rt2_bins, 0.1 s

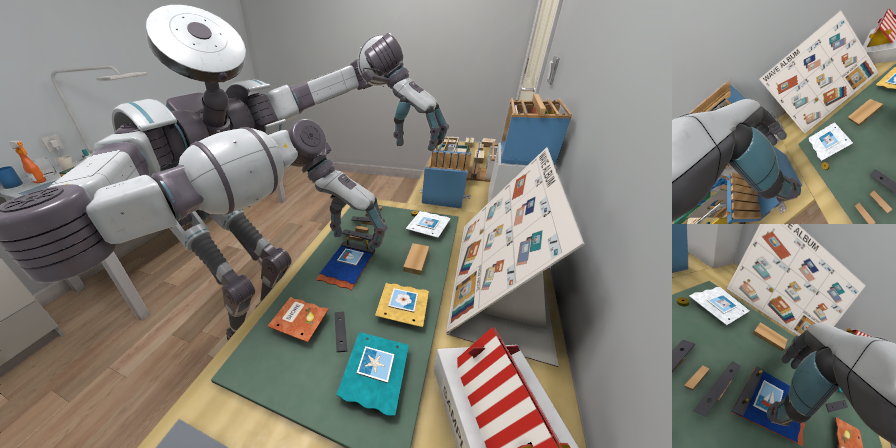R 695 -41 87, -1 -3 -100, 99 17 -1, 77, tips 21 9 153, 30 107 154, 6 107 154. L 700 277 230, 1 1 -100, -100 -4 -1, 77, tips 21 -9 153, 30 -106 154, 6 -106 155. Camera 1048 -542 506, -54 65 -53, 80 60 -7

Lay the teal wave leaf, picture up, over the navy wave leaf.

0 140 112 128 129 129 129 89 128 128 128 128 128 128 128 128 128 128 128 128 128 128 128 90 128 128 128 128 128 128 128 128 128
